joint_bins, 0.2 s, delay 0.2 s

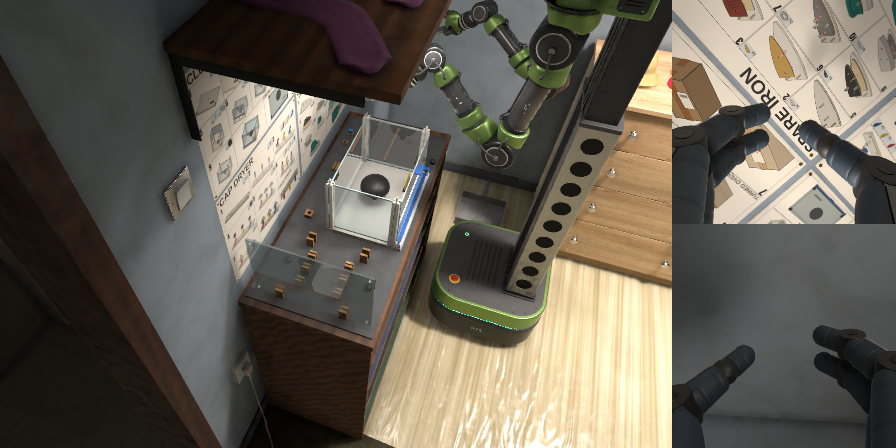R joints 28 -14 132 12 -71 -24, 534 -383 1127, 99 -11 -3, 5 13 99, 46, tips 0 -32 145, 12 31 147, -12 31 146. L joints -10 2 135 -31 -95 -33, 596 204 1191, 97 -4 -26, -16 70 -70, 22, tips 0 21 145, 12 -19 146, -12 -19 146. Torso joints 706. Base. Camera 176 1482 2105, 24 -60 -76, -93 -36 0

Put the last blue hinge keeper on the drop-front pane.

137 123 133 137 128 120 92 128 128 128 128 128 128 128 128 128 122 124 137 122 124 129 44 128 128 128 128 128 128 128 128 128 128 121 147 137
